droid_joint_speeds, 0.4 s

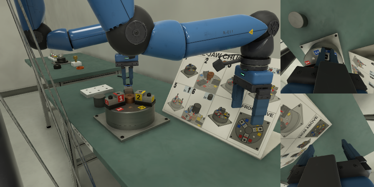R joints 15 17 79 0 -95 13, 524 -334 143, 0 0 -100, -47 -88 0, 94. L joints -14 -5 104 0 -99 80, 395 134 135, 0 0 -100, 91 -41 0, 18. Torso joints 845. Base. Camera 16 -622 398, 47 81 -35, 86 -51 -3

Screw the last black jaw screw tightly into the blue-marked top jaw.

[0.00, 0.00, 0.01, 0.00, 0.00, 0.00, 0.00, -0.14, -0.01, 0.01, 0.00, 0.00, 0.14, 0.81, 0.000, 0.003, 0.001, -0.002]
